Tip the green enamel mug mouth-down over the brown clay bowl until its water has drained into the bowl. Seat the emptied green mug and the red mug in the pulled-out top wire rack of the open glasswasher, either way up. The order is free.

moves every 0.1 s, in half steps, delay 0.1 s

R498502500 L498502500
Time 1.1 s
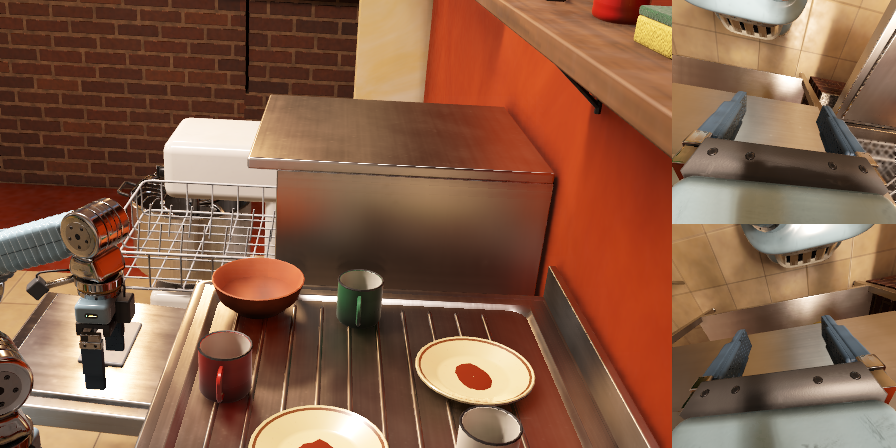C523 R416673415500600500502500600094e355651376 L419670501500600500502500600094e353651527

R498496500 L498496500
R498484500e516484503 L498484500e518484499
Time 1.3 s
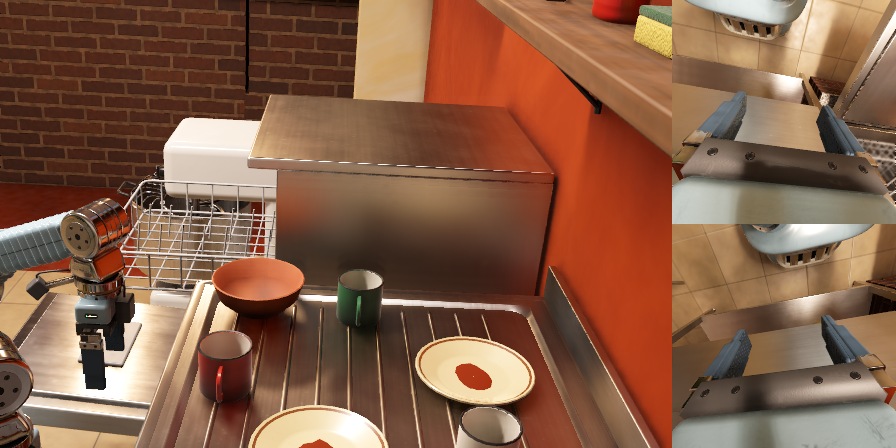C523 R416673415500600500502500600094e355651375 L419670501500600500502500600094e353651528

R498470500e514466503 L498470500e516466499
R498456500e516454503 L498456500e518454499
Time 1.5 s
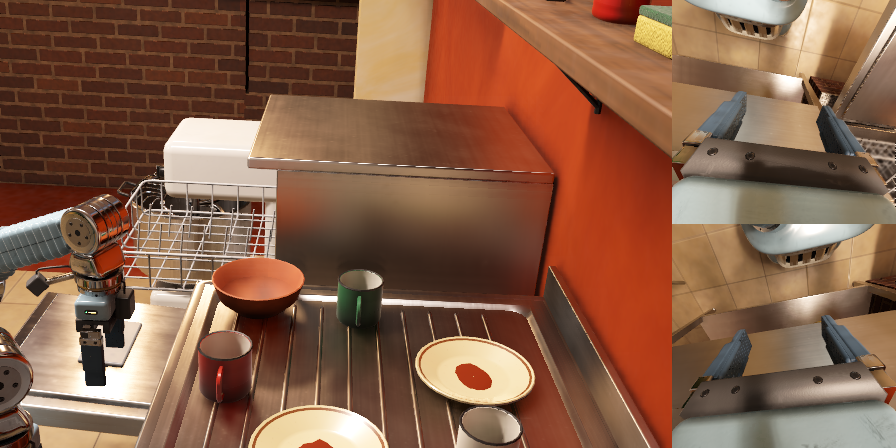C523 R416670415500600500502500600094e355650376 L419667501500600500502500600094e354650527

R498446500e519454506 L498446500e525454499
R498446502e519454506 L498446500e525454499
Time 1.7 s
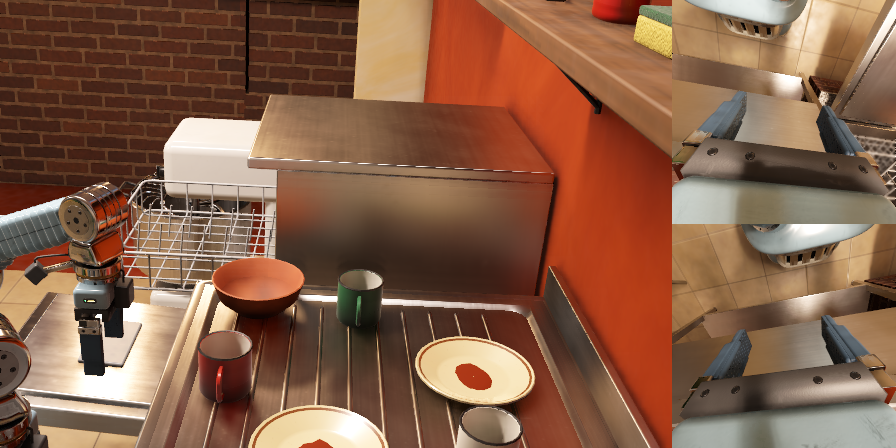C523 R416665415500600500502500600094e355645375 L419662501500600500502500600094e354646527

R498456500e515454505 L498456500e518456499
R498460500e514456503 L498460500e516456499
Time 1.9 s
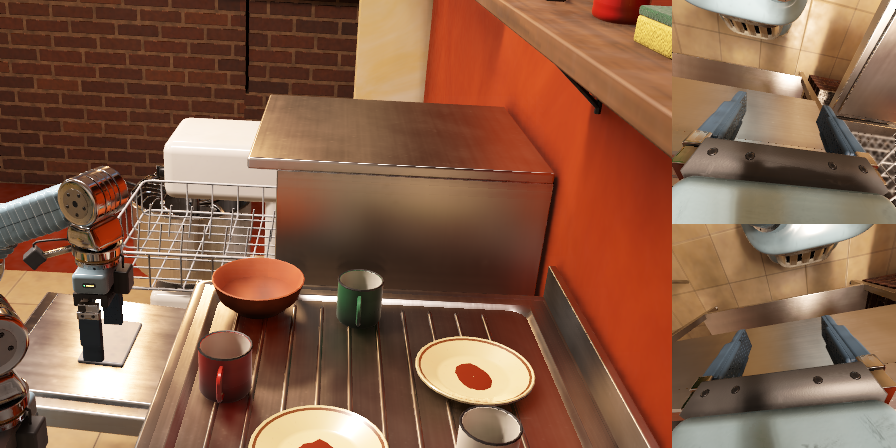C523 R416660415500600500502500600094e356641376 L419656501500600500502500600094e354641527

R498460500e514456503 L498460502e516456499
R498458502e516456503 L498458502e516456499
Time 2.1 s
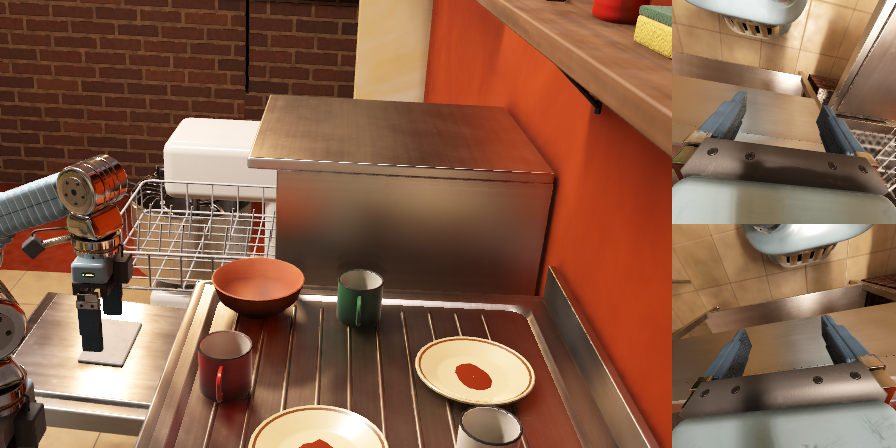C523 R416655415500600500502500600094e355636376 L419652501500600500502500600094e354636527

R498460500e514456503 L496460499e516456499
R498468500e510456502 L498468500e511456498
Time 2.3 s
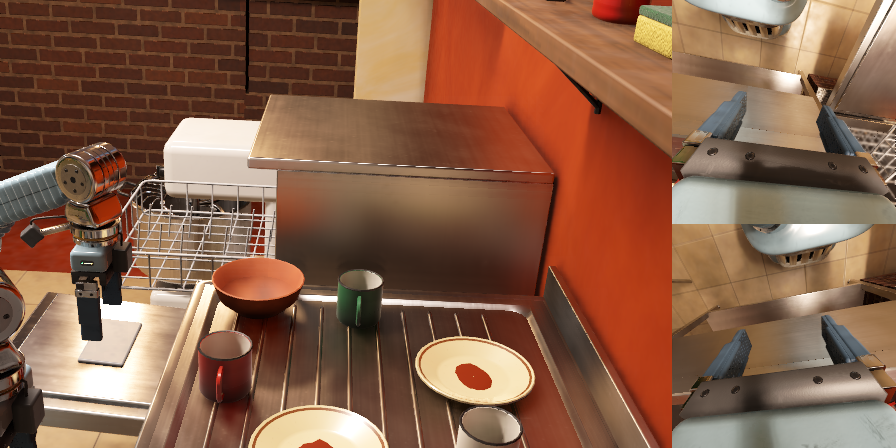C523 R416651415500600500502500600094e355632376 L419648501500600500502500600094e354632528

R498486500e510472502 L498486500e511472498
hold
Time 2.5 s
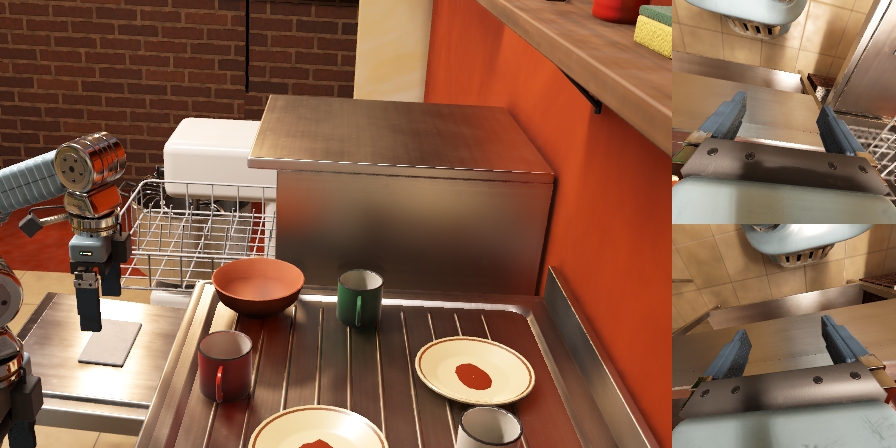C523 R416648415500600500502500600094e355627376 L419645501500600500502500600094e353627527

hold
hold
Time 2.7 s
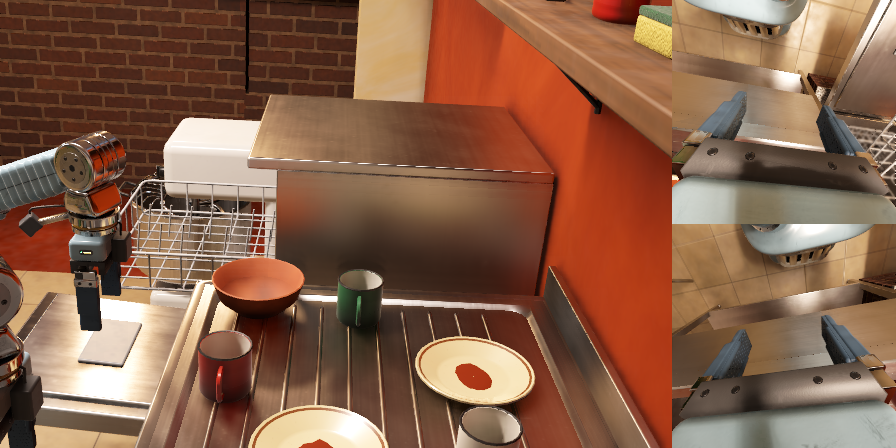C523 R416648415500600500502500600094e354626375 L419645501500600500502500600094e353626527

hold
L514498501499496494500
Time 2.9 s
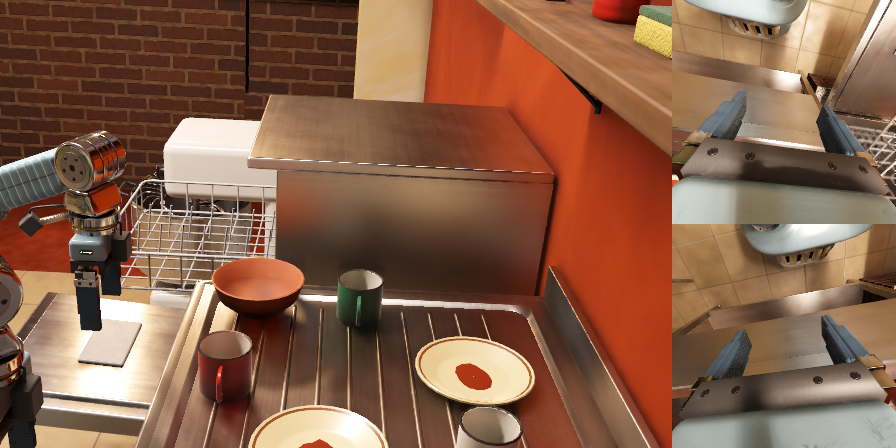C523 R416648415500600500502500600094e354626375 L419645501500600500502500600094e353626527

L532496502501492486500
L554492506501488476500
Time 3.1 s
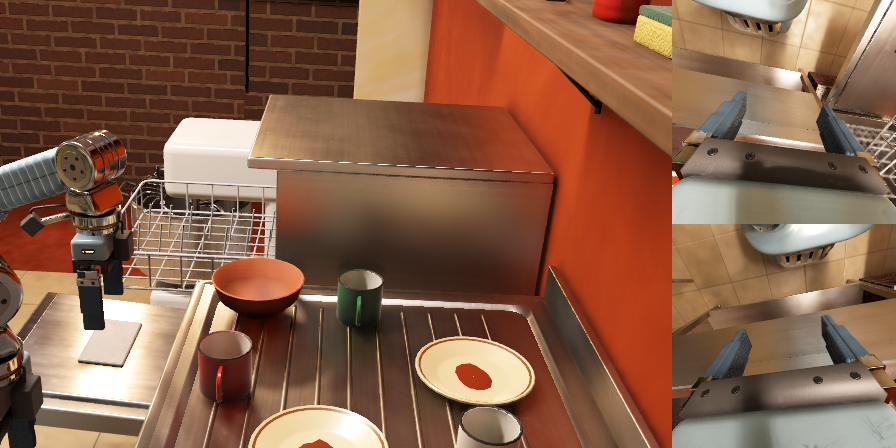C523 R416648415500600500502500600094e354626375 L422644501503600500500500600094e353626527

L571486510502484468500
L589472515504480460500
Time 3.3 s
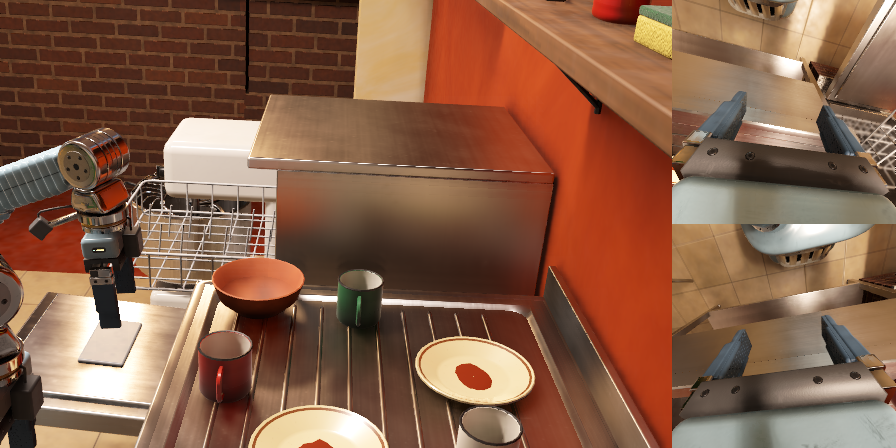C523 R416648415500600500502500600094e354626375 L428643501512599501495500600094e354626527

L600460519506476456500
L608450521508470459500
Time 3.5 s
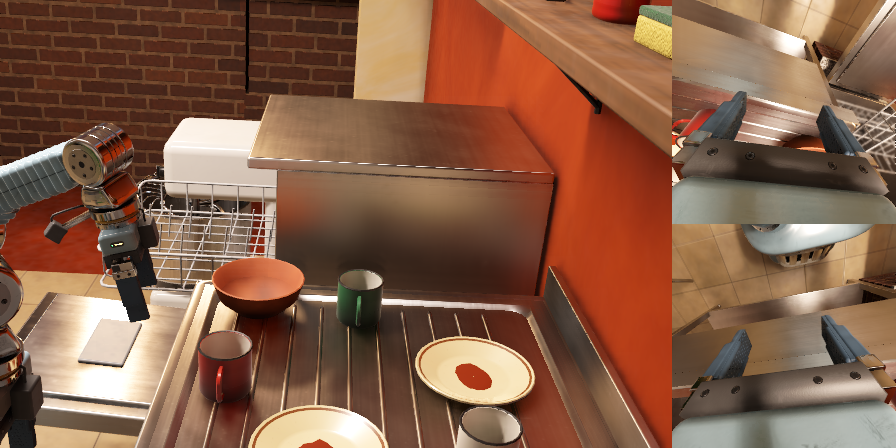C523 R416648415500600500502500600094e354626375 L437640503525597503488500599094e357626527

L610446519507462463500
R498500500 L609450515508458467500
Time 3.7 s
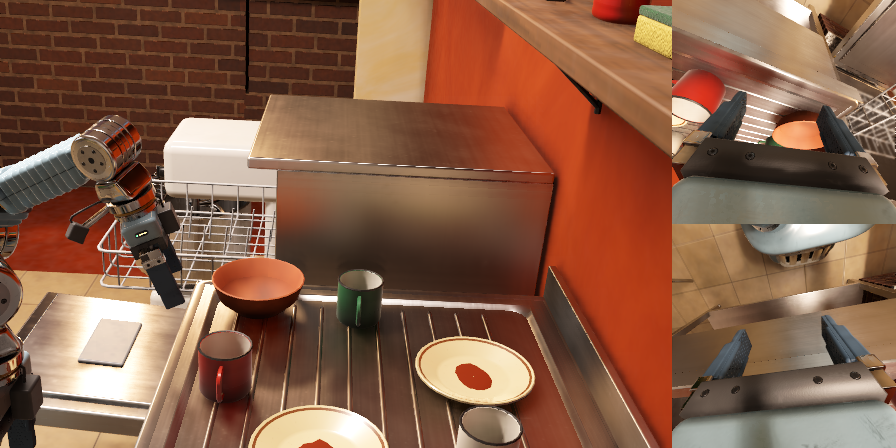C523 R416648415500600500502500600094e354626375 L449635505537592510477499597094e362626526

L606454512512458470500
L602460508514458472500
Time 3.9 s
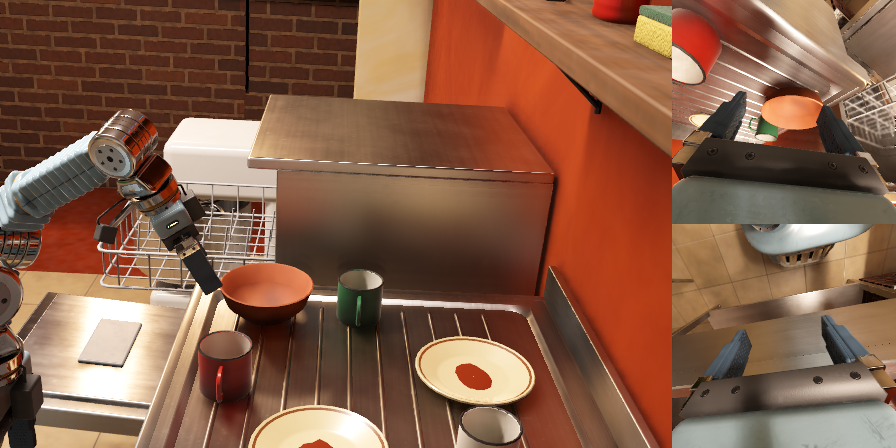C523 R416648415500600500502500600094e354626375 L460629507545588518462500593094e372627524

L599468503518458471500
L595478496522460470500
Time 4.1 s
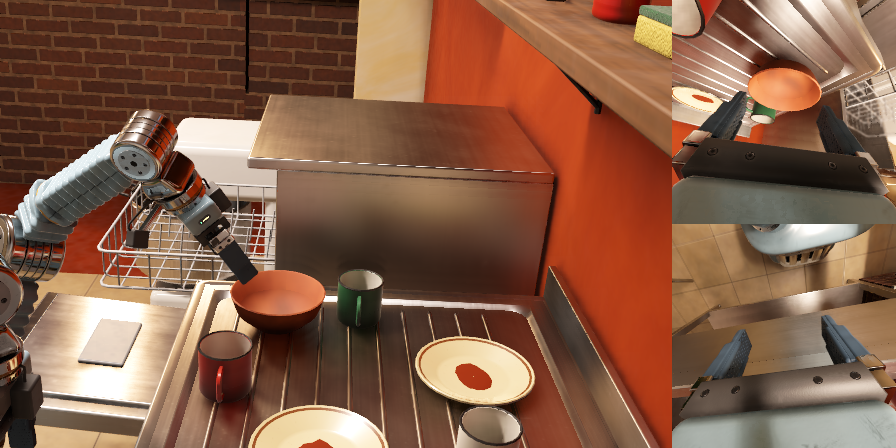C523 R416648415500600500502500600094e354626376 L471625508549582529449500586094e383629519

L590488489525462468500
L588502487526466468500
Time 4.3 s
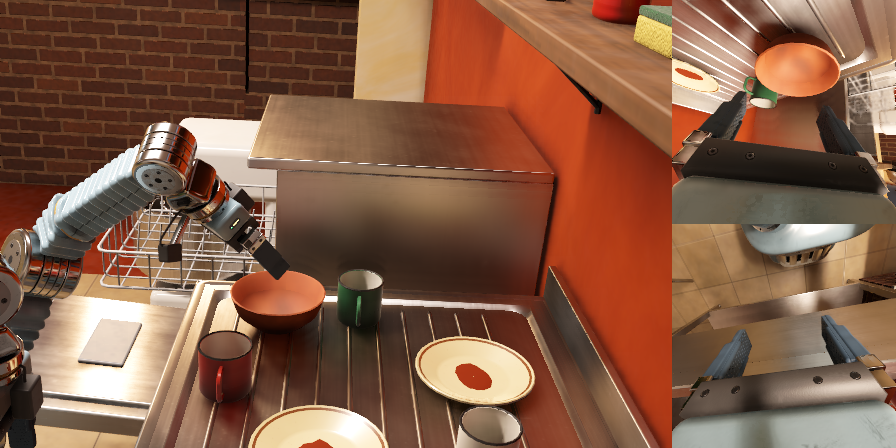C523 R416648415500600500502500600094e354626376 L481623507552574542437500578094e392631511

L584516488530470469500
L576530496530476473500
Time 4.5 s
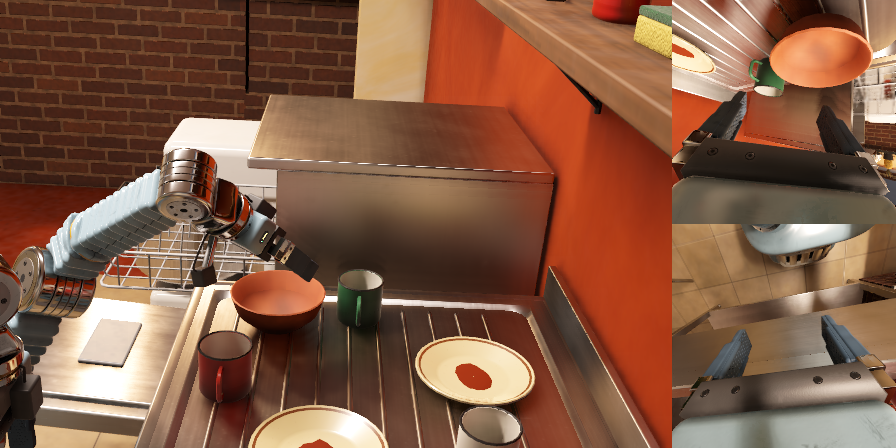C523 R416648415500600500502500600094e354626375 L490624506553564555428500570094e399634503

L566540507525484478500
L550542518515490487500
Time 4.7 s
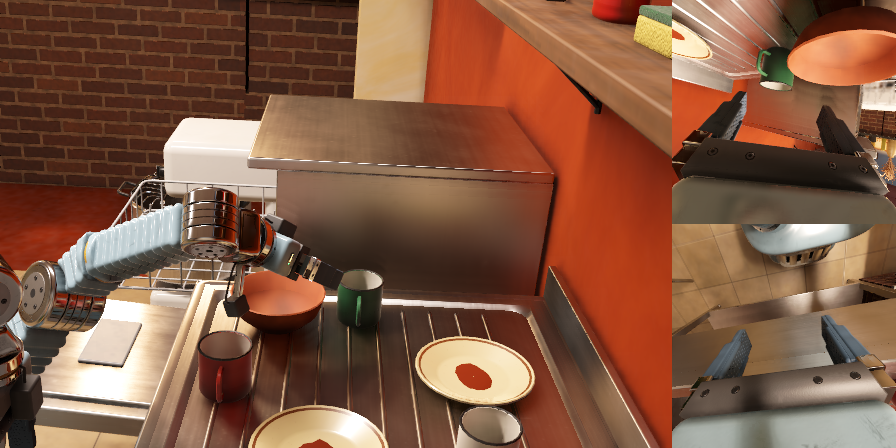C523 R416648415500600500502500600094e354626375 L498627505554554565423499564094e403637498

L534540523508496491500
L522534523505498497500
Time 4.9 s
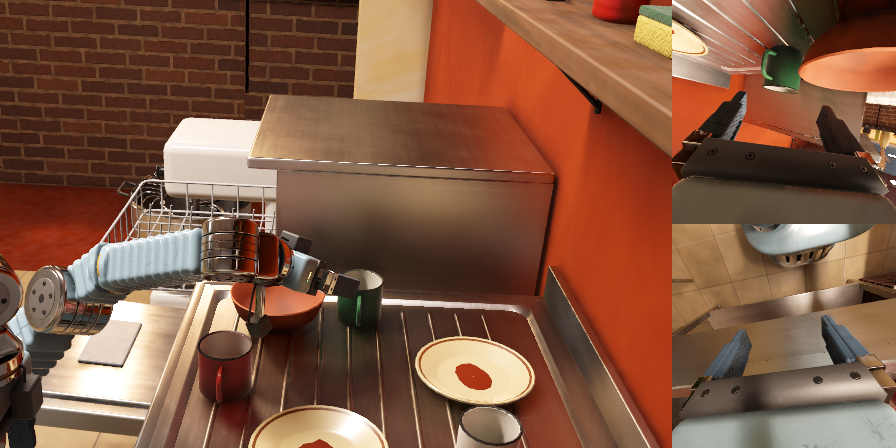C523 R416648415500600500502500600094e354626375 L503631507554549569421500561094e406639499

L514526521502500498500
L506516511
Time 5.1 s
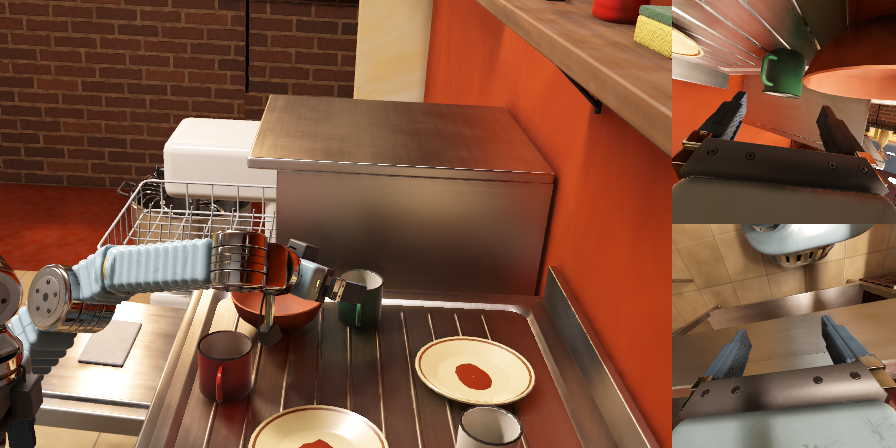C523 R416648415500600500502500600094e354626375 L506634509554547570421500561094e406639500

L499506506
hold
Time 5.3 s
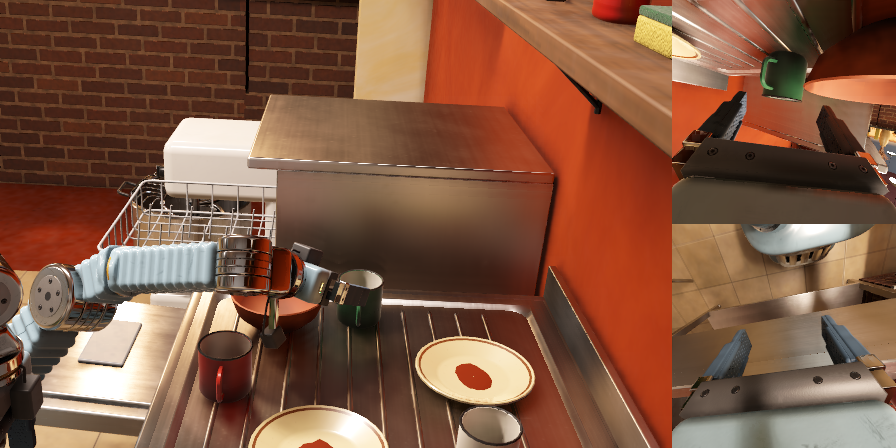C523 R416648415500600500502500600094e354626375 L506635511554547570421500561094e406640502

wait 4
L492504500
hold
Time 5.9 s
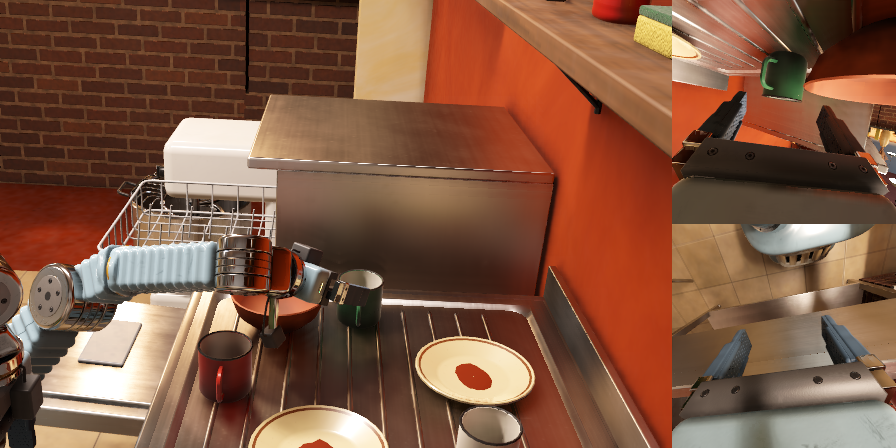C523 R416648415500600500502500600094e354626375 L506635510554547570421500561094e406640502

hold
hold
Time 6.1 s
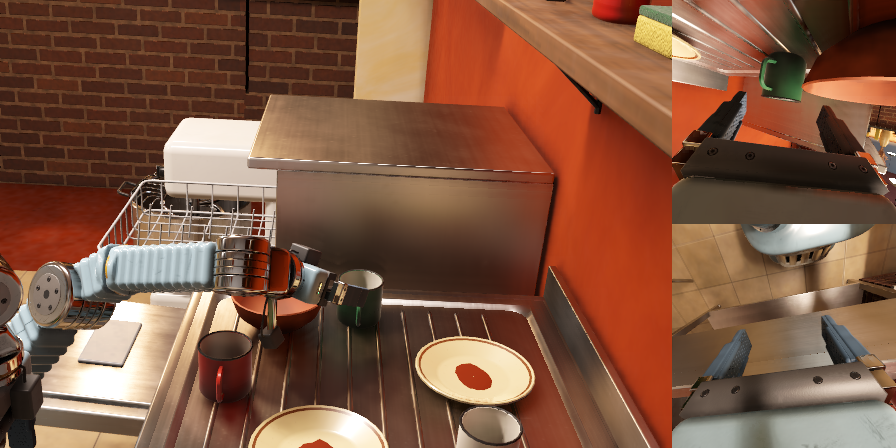C523 R416648415500600500502500600094e354626375 L506636510554547570421500561094e406639502

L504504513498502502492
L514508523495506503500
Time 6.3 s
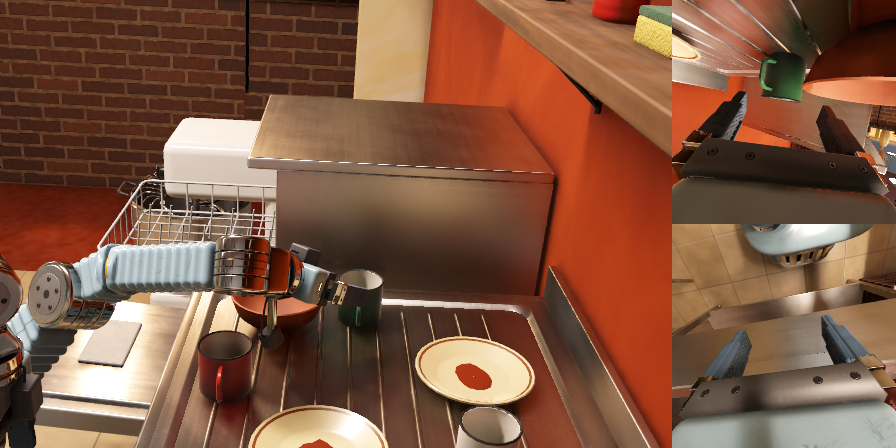C523 R416648415500600500502500600094e354626375 L506636510554547570421500561094e406639502

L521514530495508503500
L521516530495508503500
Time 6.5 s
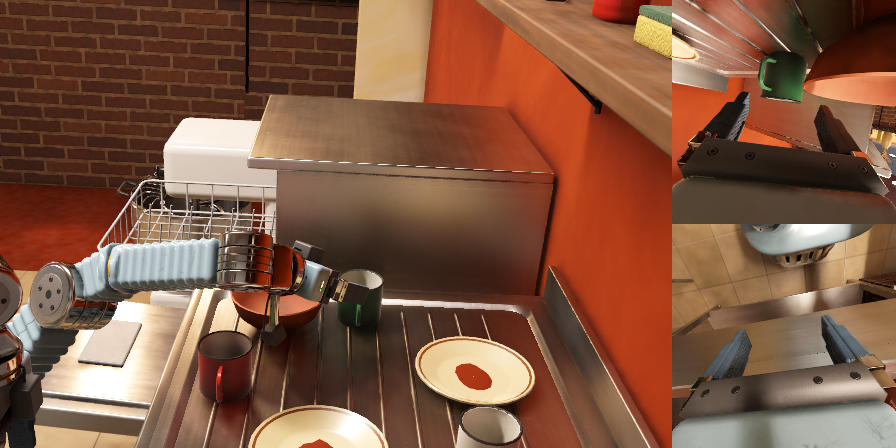C523 R416648415500600500502500600094e354626375 L508636513555549568422500563086e406640503

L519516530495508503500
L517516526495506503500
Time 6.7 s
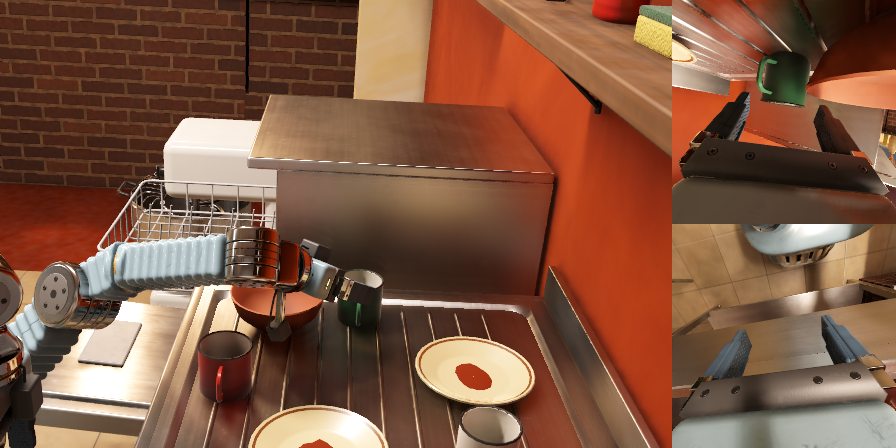C523 R416648415500600500502500600094e354626375 L510638516556550566424500565086e407640505

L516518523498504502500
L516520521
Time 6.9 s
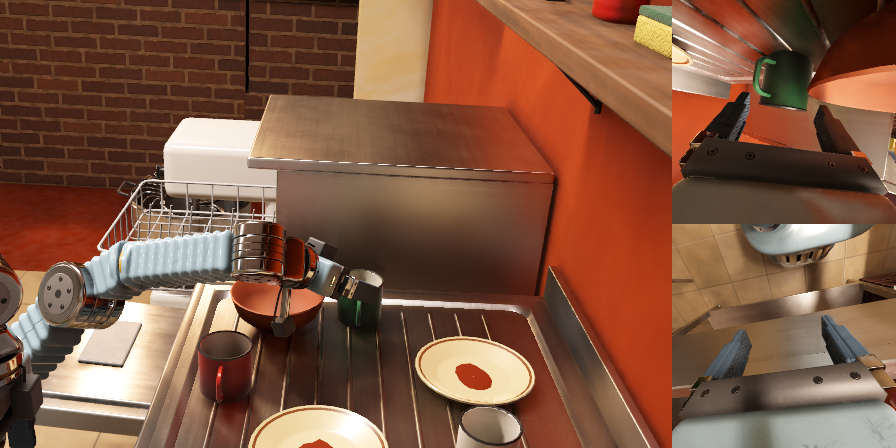C523 R416648415500600500502500600094e354626375 L512639519557552564425500567086e408641506

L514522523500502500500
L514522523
